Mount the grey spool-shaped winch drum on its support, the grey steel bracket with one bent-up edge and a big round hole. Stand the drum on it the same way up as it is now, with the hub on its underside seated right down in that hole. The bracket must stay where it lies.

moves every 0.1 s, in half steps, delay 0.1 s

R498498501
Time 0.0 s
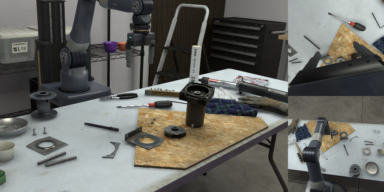C518 R495568578500600500573501568110e436497637

R486504501501496504500
R464514503502492509496
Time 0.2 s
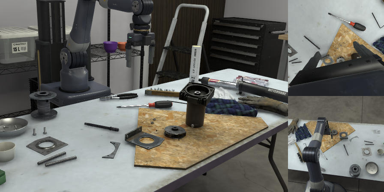C518 R495568578499600500573501569110e436497637

R438526505505484519500
R418534508506474531500
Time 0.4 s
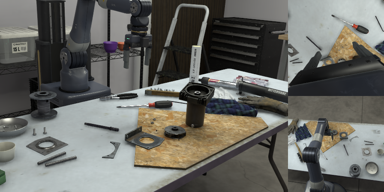C518 R490571579495600501570503571106e436497637

R408538509508468539500
R407536507509464544496
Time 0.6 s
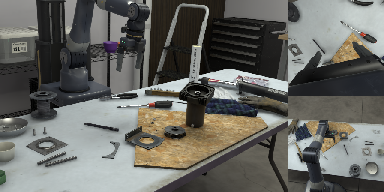C518 R481575580482598502561510579106e435497637

R408534506510462545500
R412532505510462545500
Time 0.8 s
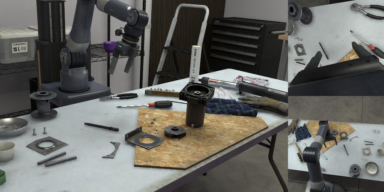C518 R471579580465594502547516587102e436497636

R417528504510462545500
R418526503509462547496
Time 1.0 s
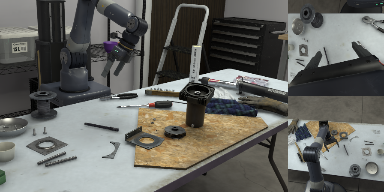C518 R462582581450587499531519593102e437497636

R420526502509462547500
R420528502510462545500
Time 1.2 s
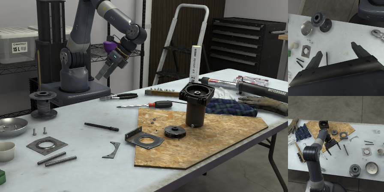C518 R453585581436577494515520597098e438498635

R419528500510462545500
R418530498509462544496
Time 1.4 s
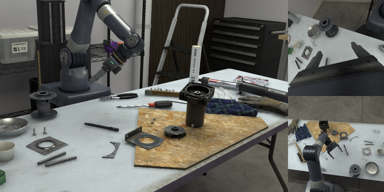C518 R444588581425565487497517599098e439499635

R416536497509462544500
R414542494508466542500
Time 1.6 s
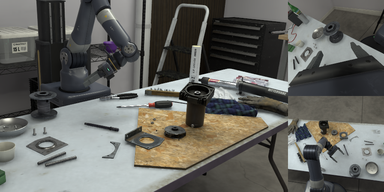C518 R433593580417549475476510597094e442500633

R420544492506472533500
R431542493504482522496
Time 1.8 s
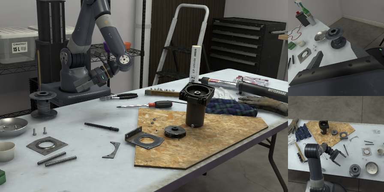C518 R426597580414540468467505594094e443502631

R448538492503490510500
R464532493
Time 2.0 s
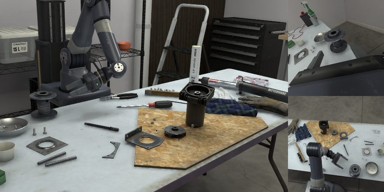C518 R420601579414535464462501592090e445504627

R481520495500500500500
R492508499
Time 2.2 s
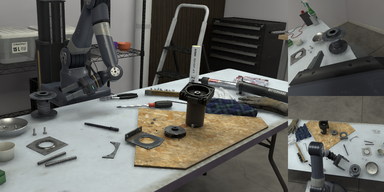C518 R416604578414534463461500592090e446506624

hold
hold
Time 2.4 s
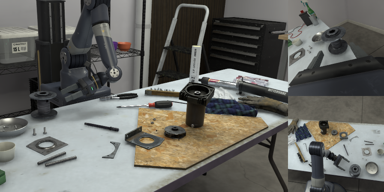C518 R416605578414534463461500592090e446507623

R496500498
R483504491
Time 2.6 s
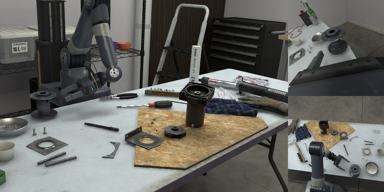C518 R416605578414534463461500592090e446507623

R466510483500500500494
R448518475
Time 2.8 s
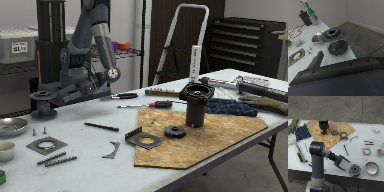C518 R412606576414534463461500592084e444507620

R434522470500500500492
R435524472
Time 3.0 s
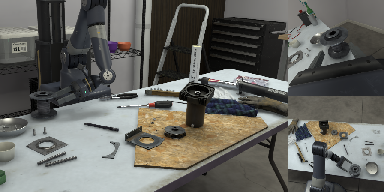C518 R407608573414534463461500592080e443508618

R444522477500500500492
R456516483
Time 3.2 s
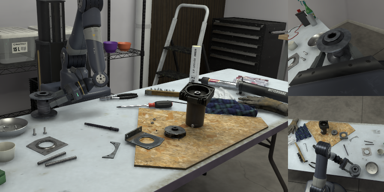C518 R401610570413534464461500592072e440509614

R469510489
R485506494
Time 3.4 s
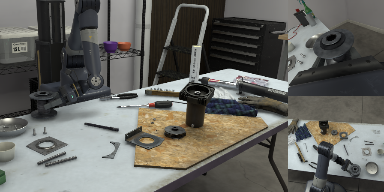C518 R396612568413534464461500592068e437511610

hold
hold
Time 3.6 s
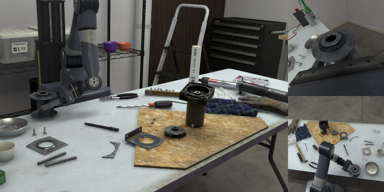C518 R395613568413534463461500592068e436511609

R500498503500500500460
R498498501500500500460
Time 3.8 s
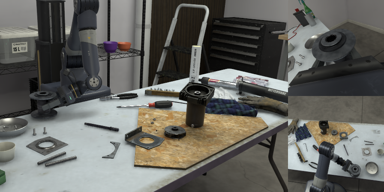C518 R395613568413534463461500592068e436511609

R500498500500500500460
R500500500500500500460
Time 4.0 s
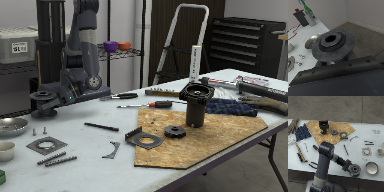C518 R395612568413534464461500592050e436511609

R500500500500500500490
R500500500500500500490
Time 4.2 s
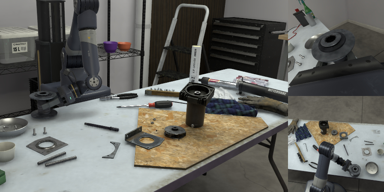C518 R395612568413534464461500592049e436511609

R500500500500500500490
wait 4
R500480500
R503458498500498500500
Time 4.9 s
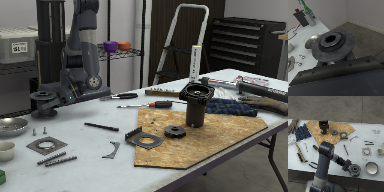C518 R395612568413534464461500592049e436511609

R523440490500492500500
R548434480498482501500
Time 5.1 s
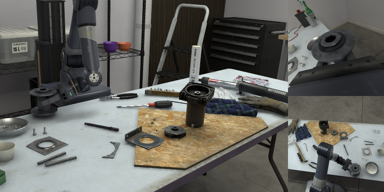C518 R396607568414535463460500592049e435508613

R574452468498472501500
R594478457500464500500
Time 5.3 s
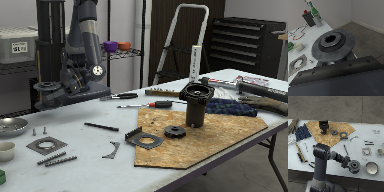C518 R405599564419534453450500586049e435503622

R603494453500456500500
R606498453500452500500
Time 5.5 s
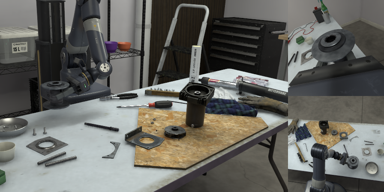C518 R416599559427535441437500577049e438503624

R607498452500452500500
R607498452499452498500
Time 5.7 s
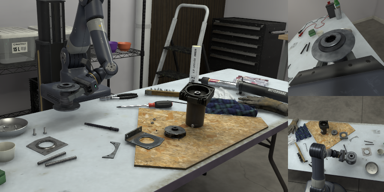C518 R428599553439535429424500565049e440503625

R604500454499454498500
R602500456500456500500
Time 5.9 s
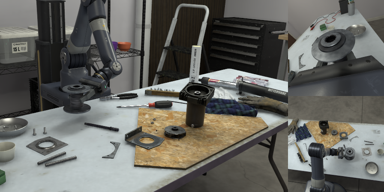C518 R437599550449535421416500554049e441503625

R592500461500464500500
R577498468499474498500
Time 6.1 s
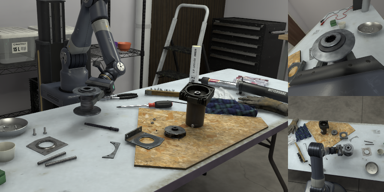C518 R450599544464535413408500538049e444505625

R559498474499482498500
R541498481500488500500
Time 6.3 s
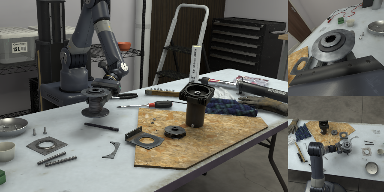C518 R456599542469535411406500533049e445505625

R521498491
R506498498
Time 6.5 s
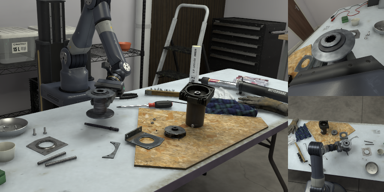C518 R460599540472535410404500529049e446506624

hold
hold
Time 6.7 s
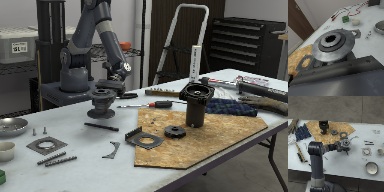C518 R460599540472535410404500529049e447506624

hold
hold
R497498502
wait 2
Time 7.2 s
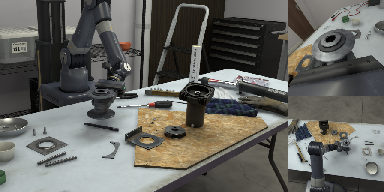C518 R460599540472535410404500529049e446506624

R497496500
hold
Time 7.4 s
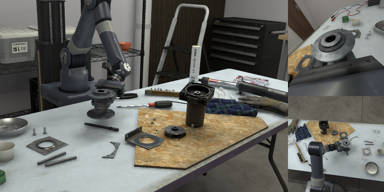C518 R460599540472535410404500529049e446506624

hold
R517498492497496500500
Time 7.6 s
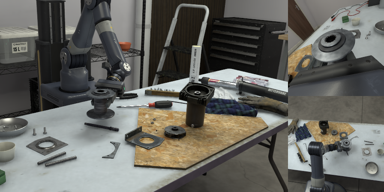C518 R460599540472535410404500529049e446506624

R537498479497492500500
R557498466500486500500
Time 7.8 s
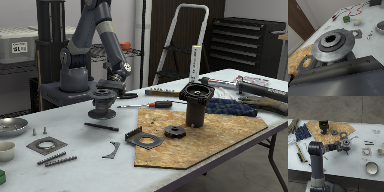C518 R462599538474534410404500528049e447507624

R571498457500480500500
R581500452500472500500
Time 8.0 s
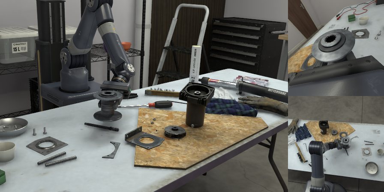C518 R469599534479534408402500522049e448508622

R589498448499468498500
R591498447499466498500
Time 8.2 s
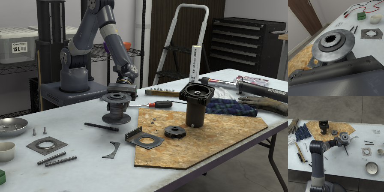C518 R478599528489535407401500511049e450511620

R589498448498468501500
R580498453498474501500
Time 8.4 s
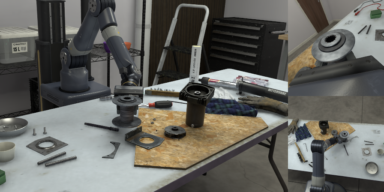C518 R488599522501534406400500499049e452513617

R570498460499480498500
R555502467499488498500
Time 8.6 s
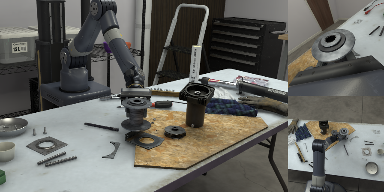C518 R497600517509534406400500491049e454516615

R540506476499494498500
R525516486
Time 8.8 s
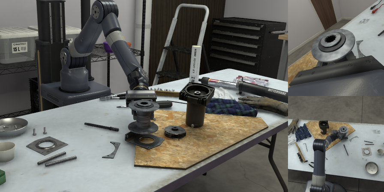C518 R503600514512534407401500487049e456519612

R511522494500498500500
R502522499
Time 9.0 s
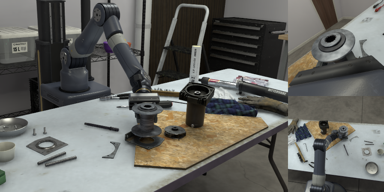C518 R505604512513534407401500486049e458523610

R498518501
R498512501
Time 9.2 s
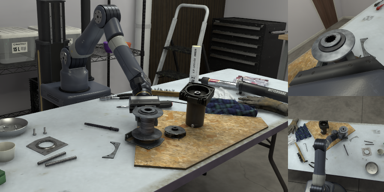C518 R505605512513534407401500486049e458524610

R498510501
hold
